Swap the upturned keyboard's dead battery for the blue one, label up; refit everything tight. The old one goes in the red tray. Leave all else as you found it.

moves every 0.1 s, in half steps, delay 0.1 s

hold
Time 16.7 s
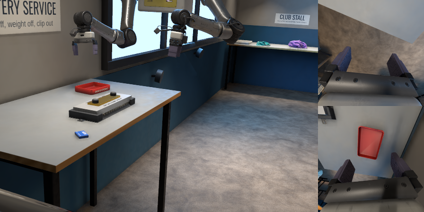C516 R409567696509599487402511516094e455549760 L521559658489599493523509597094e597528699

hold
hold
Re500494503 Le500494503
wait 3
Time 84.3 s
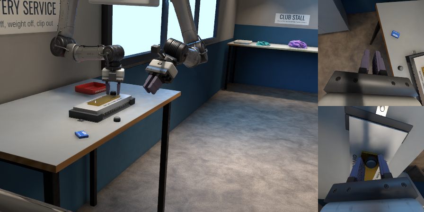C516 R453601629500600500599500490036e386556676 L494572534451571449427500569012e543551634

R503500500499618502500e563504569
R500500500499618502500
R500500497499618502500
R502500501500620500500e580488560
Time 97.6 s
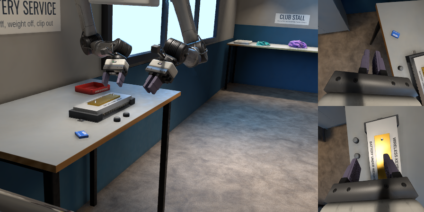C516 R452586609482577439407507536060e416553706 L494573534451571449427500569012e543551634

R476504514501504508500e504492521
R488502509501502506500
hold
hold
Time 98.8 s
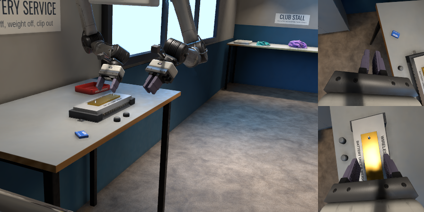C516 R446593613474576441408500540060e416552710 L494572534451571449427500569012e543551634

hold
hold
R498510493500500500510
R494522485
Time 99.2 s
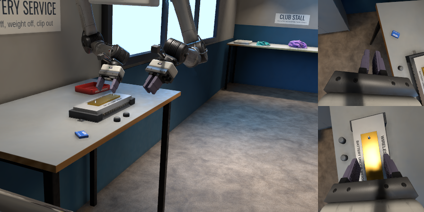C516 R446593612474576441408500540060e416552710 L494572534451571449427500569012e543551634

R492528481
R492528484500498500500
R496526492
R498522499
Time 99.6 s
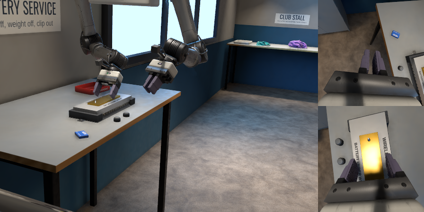C516 R444599609475576441408500539070e415553706 L494572534451571448427500569012e543551634

R500512500
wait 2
R500500500500500500460
R500500500500500500460
R500500500500500500460
hold
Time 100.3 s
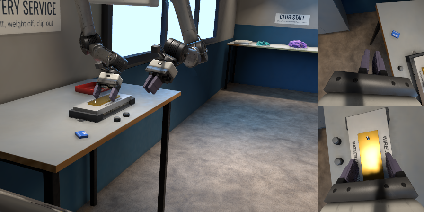C516 R444601609475576441408500539070e414554705 L494572534451571449427500569012e543551634

hold
R500500500500500500460
R500500500500500500460
R500500500500500500490
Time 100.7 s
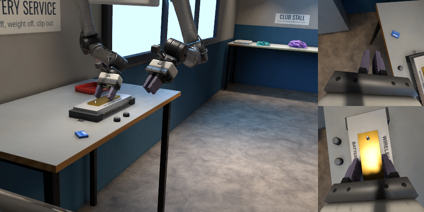C516 R444601609475576441408500539054e414554705 L494572534451571449427500569012e543551634

R500498500500500500490 L499500502
R500490500500500500490 L492502514501506496500
R500478500 L482506529502512491500
R497462498 L473510548501518486500
R492454494 L462514565502524481500
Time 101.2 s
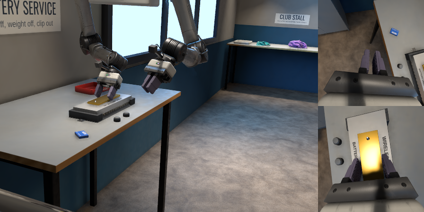C516 R444599609475577441408500539054e414554706 L492573537452572451431502572012e544551635

R468452485 L452518582504532478500
R444456474 L443520593506540476500
R429460465 L438522599506544476500e513496510
R429462465 L437520601506544479500e509498505
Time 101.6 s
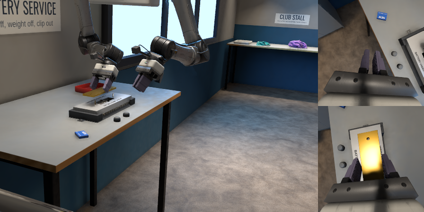C516 R438590606475577441408500539054e411554705 L482577554454581464450510586012e546551640

R430462466 L440520600508544481500e502500504
R427462466 L440522603508546483500
R427464466 L439520602508548486500
R430464466e464504475 L439520602510548487500
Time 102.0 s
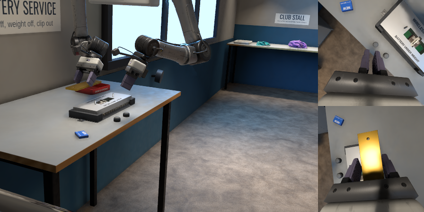C516 R422583598475577441408500539054e402556700 L469581576458589483483511598012e546551641

R430464466 L439518602510548490500
R432464467 L440520600509548492500
R435466470 L442522591508544496500
R439468471 L444526578508536499500e470508497
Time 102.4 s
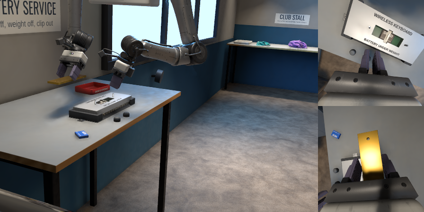C516 R407576591475577441408500539054e393556694 L456586599463593503520505598012e541553641

R441470472 L450534558506524499500
R442470473 L457540535503512500500
R444470474e470496474 L467536520503504500500
R446470475 L479526511
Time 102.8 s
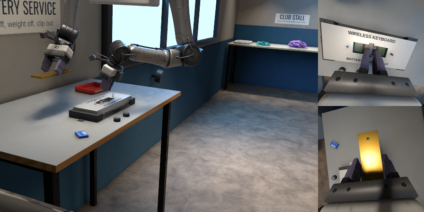C516 R394570585475577441408500539054e384556688 L445593612466593514539501592012e534555642

R458476480 L490512503
R468482485
R485490493
hold
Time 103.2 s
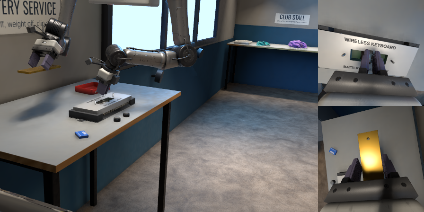C516 R384565580475577441408500539054e378554684 L442596614466593515539500592012e531555643

L500500500
hold
hold
L498512499
L498524499500502500500
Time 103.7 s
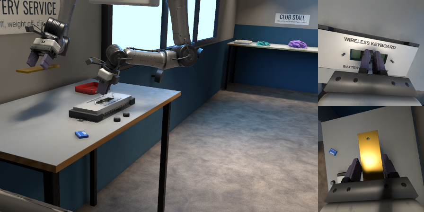C516 R384565580475576441408500539054e378554683 L442596614466593515539500592012e531555643

L500530500
L500530500
L500526500
L497518500
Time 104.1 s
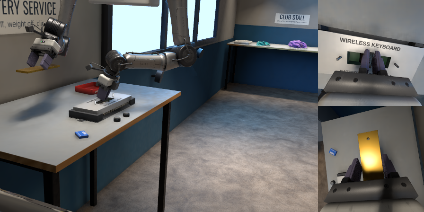C516 R384565580475576441408500539054e378554683 L442603614466593515540500592012e531555643

L498508499
hold
hold
L500502500500500500488
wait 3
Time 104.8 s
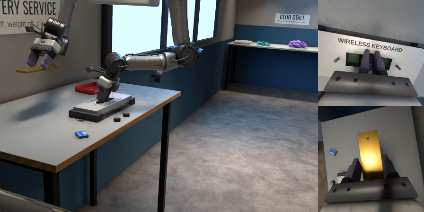C516 R384565580475576441408500539054e378554683 L442604614466593515540500592012e530555644

hold
hold
L499502502498500499500
L499502502496500495500
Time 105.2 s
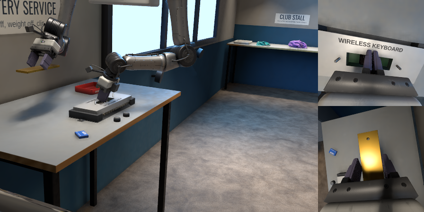C516 R384565580475576441408500539054e378554683 L442604613466593515540500592003e530555643

L499502502497500490500
L500502500496500489500
L500502500494500488500
L500502500495500486500
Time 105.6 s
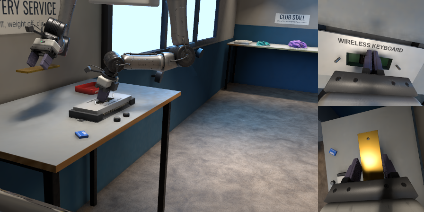C516 R384565580475576441408500539054e378554683 L442604614471595512540500592003e529556643

L500500500496500489500
Le499500492
hold
L500498500
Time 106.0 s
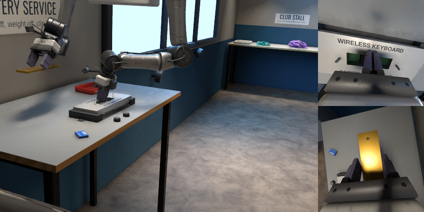C516 R384565580475576441408500539054e378554683 L442604614478597509540500592003e527556642

hold
hold
L500500500
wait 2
L500484500502500504500
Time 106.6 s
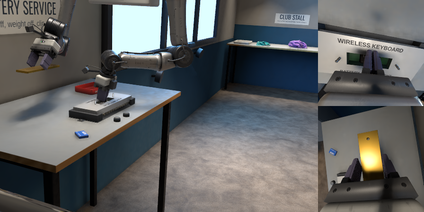C516 R384565580475576441408500539054e378554683 L442604614478597509540500592003e527556642

L504468501505500509500
L521462499504500511500
L542466498503500510500
L568478500504500505500
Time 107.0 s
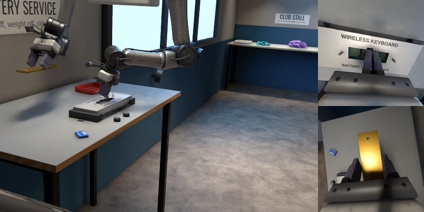C516 R384565580475576441408500539054e378554683 L445598614472595512540500592003e531555643

L588494500
L596502501e592468508
L591508500
L574530499
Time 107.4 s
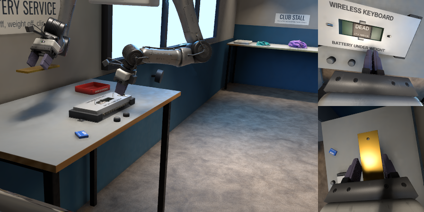C516 R384565580475577441408500539054e378554683 L464596614470595513540500592003e548550645

L551556499
L523564500
L507558498
L498544499
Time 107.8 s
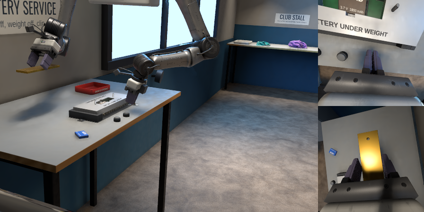C516 R384565580475577441408500539054e378554683 L473607614470595513540499592003e557546647

L500528500
L500512500
hold
L498500499
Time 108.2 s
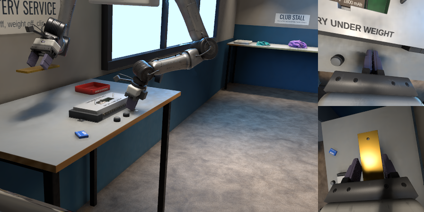C516 R384565580475576441408500539054e378554683 L473613614471595513540500592003e555547648

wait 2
L500500500500500500540
L500500500500500500540
L500500500500500500540
L498500499500500500540
L498500499500500500540
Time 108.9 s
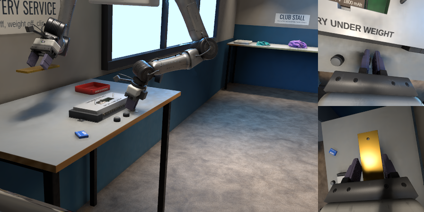C516 R384565580475576441408500539054e378554683 L473613614471595513540500592016e555547648

L498500499500500500540
L500500500500500500535
hold
hold
